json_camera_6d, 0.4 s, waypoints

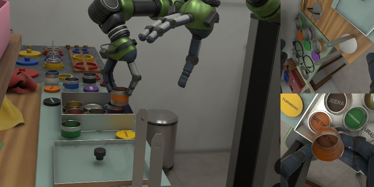R -58 -15 1157, -6 95 30, -82 -22 52, 44, tips 0 -31 145, 12 30 147, -12 31 146. L 55 -70 807, -59 78 -21, 52 56 64, 126, tips 0 75 145, 12 -74 147, -12 -74 147. Base. Camera 457, 7 -95 -30
{"right": {"position": [-0.058, -0.015, 1.157], "rotation": [-0.564, 0.217, -0.797, -0.824, -0.220, 0.523], "gripper": 0.044, "thumb": [0.000, -0.031, 0.145], "index": [0.012, 0.030, 0.147], "middle": [-0.012, 0.031, 0.146]}, "left": {"position": [0.055, -0.070, 0.807], "rotation": [-0.619, -0.271, 0.737, 0.518, 0.565, 0.642], "gripper": 0.126, "thumb": [0.000, 0.075, 0.145], "index": [0.012, -0.074, 0.147], "middle": [-0.012, -0.074, 0.147]}, "base": [0.000, 0.000, 0.000]}

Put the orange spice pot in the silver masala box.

{"right": {"position": [-0.054, -0.004, 1.130], "rotation": [-0.551, 0.209, -0.808, -0.832, -0.214, 0.512], "gripper": 0.029, "thumb": [0.000, -0.020, 0.142], "index": [0.012, 0.021, 0.145], "middle": [-0.012, 0.022, 0.145]}, "left": {"position": [0.055, -0.070, 0.806], "rotation": [-0.619, -0.271, 0.737, 0.518, 0.565, 0.642], "gripper": 0.126, "thumb": [0.000, 0.075, 0.145], "index": [0.012, -0.074, 0.147], "middle": [-0.012, -0.074, 0.147]}, "base": [0.000, 0.000, 0.000]}
